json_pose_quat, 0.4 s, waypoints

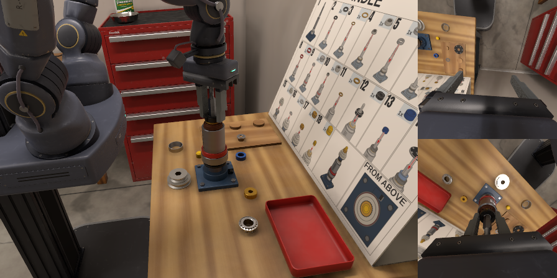R 414 -226 178, 0 0 -100, -70 72 0, 35. L 452 184 342, 0 0 -100, 0 100 0, 110. Base. Camera 337 -831 481, 9 85 -52, 99 -14 -5
{"right": {"position": [0.414, -0.226, 0.178], "rotation": [0.002, -0.377, 0.926, -0.001], "gripper": 0.035}, "left": {"position": [0.452, 0.184, 0.342], "rotation": [0.001, 0.000, -1.000, 0.000], "gripper": 0.110}, "base": [0.000, 0.000, 0.000]}

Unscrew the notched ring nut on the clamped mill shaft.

{"right": {"rotation": [-0.002, -0.725, 0.689, -0.002], "gripper": 0.025}, "left": {"position": [0.452, 0.185, 0.342], "rotation": [0.000, 0.000, -1.000, 0.000]}}
